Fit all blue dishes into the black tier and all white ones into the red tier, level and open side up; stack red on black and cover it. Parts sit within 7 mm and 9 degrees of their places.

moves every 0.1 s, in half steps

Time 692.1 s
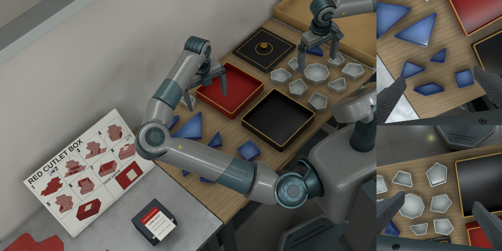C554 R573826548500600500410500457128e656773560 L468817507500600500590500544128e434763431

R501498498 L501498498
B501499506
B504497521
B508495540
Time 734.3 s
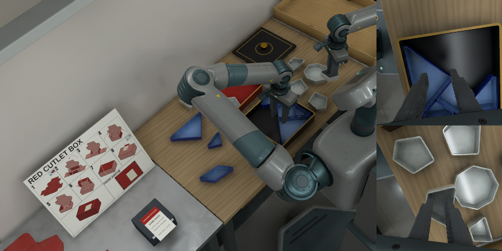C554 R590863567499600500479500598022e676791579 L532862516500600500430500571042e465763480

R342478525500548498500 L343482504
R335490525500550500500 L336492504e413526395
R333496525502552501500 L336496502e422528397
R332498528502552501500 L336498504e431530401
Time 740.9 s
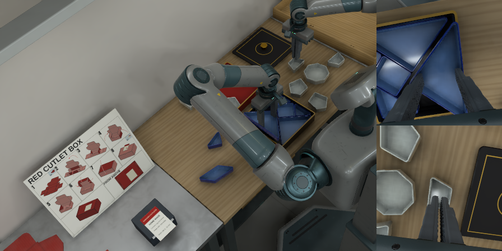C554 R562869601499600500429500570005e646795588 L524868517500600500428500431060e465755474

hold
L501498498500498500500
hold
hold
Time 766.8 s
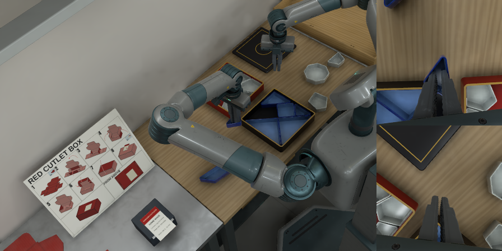C554 R542861581499600500597501476005e623777584 L494861517499600500422499563009e442771450

R663498546500542498500 L642500563500514500500e575486634
R661498546500542498500 L638504564500514498500e580492629
R661498546500540498500 L634512561501514498500
R661500546500540498500e649518477 L624520557501512498500
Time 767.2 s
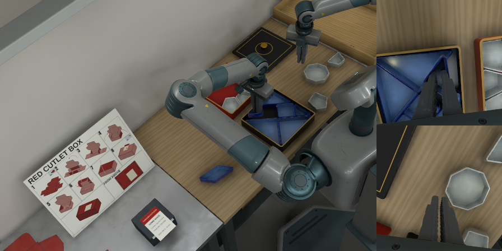C554 R569861589499600500589501454005e650778584 L517863527500600500428500569009e455768471

R657500545500540498500e645524470 L599530544502510500500
R654504544500540498500e639528463 L571536530502508500500
R647512541500538498500 L538530514
R636518538500536498500 L515516505
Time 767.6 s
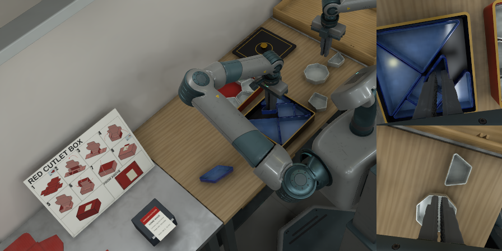C554 R594863596499600500576501435005e674783578 L528868533499600500431500572009e465771484

R610532529500528498500
R579540520501520498500
R545534510501512498500
hold
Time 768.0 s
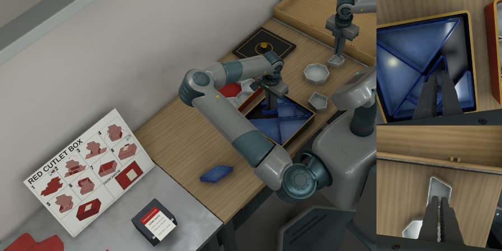C554 R607869600500600500568500427005e687790573 L528868533500600500431500572009e465771484

hold
hold
hold
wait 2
R497498497 L497498497
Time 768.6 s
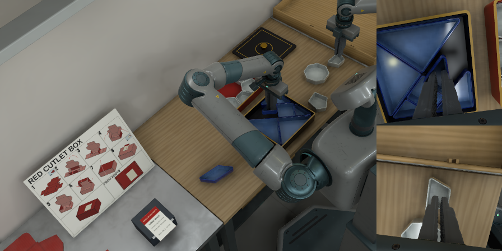C554 R607869600500600500568500427005e687790573 L528868533500600500431500572009e465771484

hold
hold
R497496497 L499498496
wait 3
L500508498500502500500
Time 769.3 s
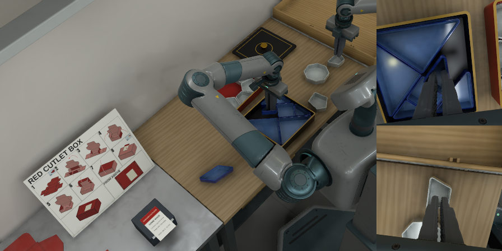C554 R607869600500600500568500427005e687790573 L528868532500600500431500572009e464771484

L500518498500504500500
L500530498
R500498498 L500536498
L501538496
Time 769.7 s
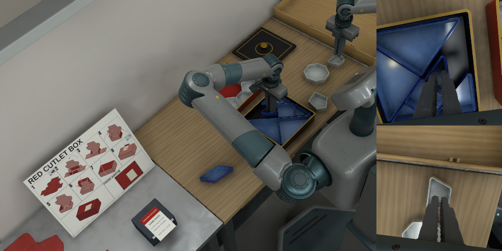C554 R607869600500600500568500427005e687790573 L528872533500600500432500573009e464774485

L503536493
L502530491
L502524491
L501516494
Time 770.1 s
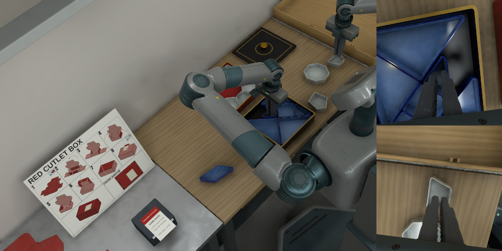C554 R607869600500600500568500427005e687790573 L528878532500600500432500573009e464778487

hold
hold
hold
L501500498500500500495
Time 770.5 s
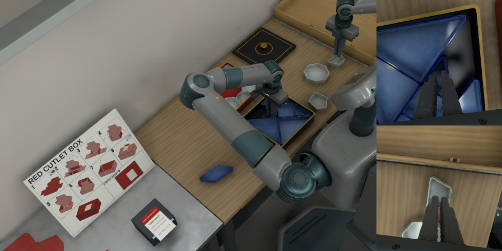C554 R607869600500600500568500427005e687790573 L528879532500600500432500573009e464778487

hold
hold
L500498498
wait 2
L500476498
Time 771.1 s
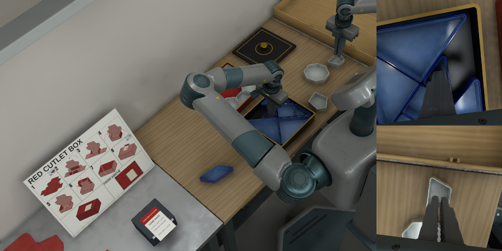C554 R607869600500600500568500427005e687790573 L529879532500600500432500573000e464778487

L501452498
L508424500500504500500e507456488
L523412503500508500500e519448493
L556418511500520500500
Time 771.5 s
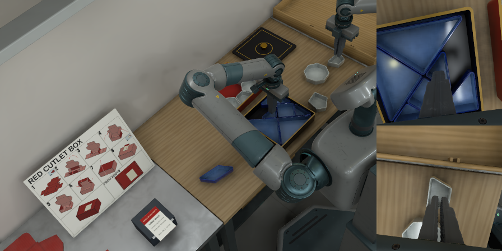C554 R607869600500600500568500427005e687790573 L530870532500600500433500574000e465772486

L589436518500530500534
L618460528500540500500
L633478530500546500500
L641492532500550500500e607512579
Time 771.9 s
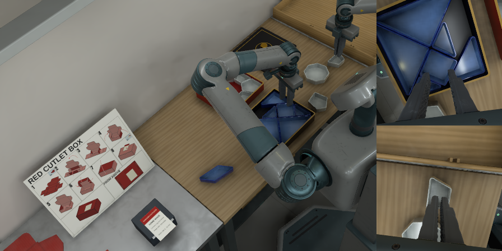C554 R607869600500600500568500427005e687790573 L546861536500600500449500586034e477769494

L641500532500550498500e615518578
L637510531500548498500
L628522527500544498500
L602534521502534500500
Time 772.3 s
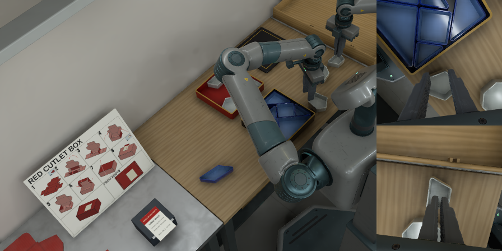C554 R607869600500600500568500427005e687790573 L569863542500600499474501597034e496772506

L569542514502524500500
L536532506
L515518501
hold
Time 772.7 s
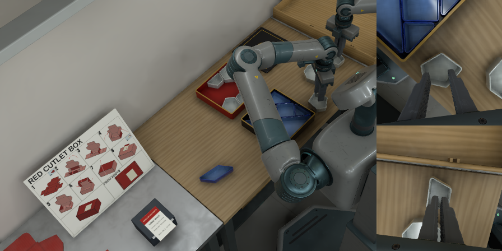C554 R607869600500600500568500427005e686790573 L578868544499600500485500599034e504777510

hold
hold
hold
L500516498
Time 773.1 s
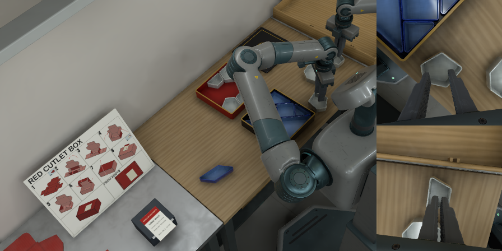C554 R607869600500600500568500427005e687790573 L578869544500600500485500599034e504777510

L500536498500502500500
L500554498
L500558498
L500550498
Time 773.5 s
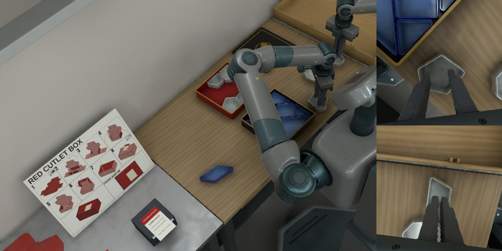C554 R607869600500600500568500427005e687790573 L578877544500600499486500599034e504781512

L501536498
hold
L499506496502500500516
hold
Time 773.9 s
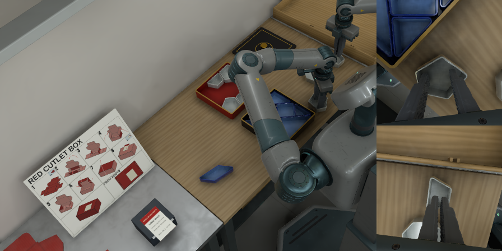C554 R607869600500600500568500427005e687790573 L578881544500600500486500599050e505784513

hold
L500498498
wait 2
L500472498500500500504
L498446499
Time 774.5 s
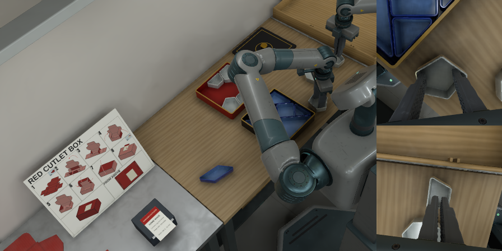C554 R607869600500600500568500427005e687790573 L578879544500600500486500599049e505784513

L488414501500496500500
L470402503500488500500
L434412509500476500500
L395434519500462500500e428456455
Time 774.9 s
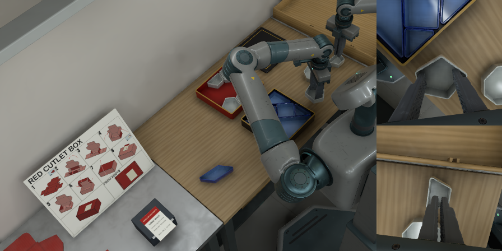C554 R607869600500600500568500427005e686790573 L572865545500600500478500597050e500776509

L364460526500450500500e410472449
L345478531500444500500
L337490532500442500500
L333496533500440500500
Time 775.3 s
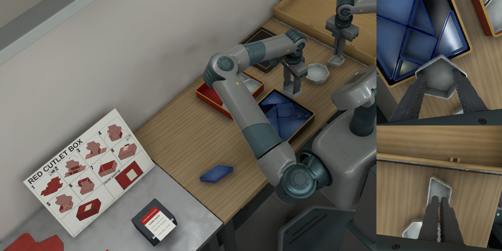C554 R606869600500600500568500427005e687790573 L547861551500600500449500586050e485772500

L333498533500440500500
L333498533500438502500
L333498533500438502500
L333498531500438502500e445510460
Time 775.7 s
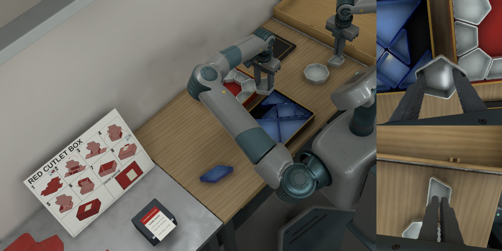C554 R607869600500600500568500427005e687790573 L520861557500600500422500563050e471774492

L333498531500440502500e450512461
L333498531500440502500e457516467
L335498533500440502500e465520475
L337500532500440502500e474524484
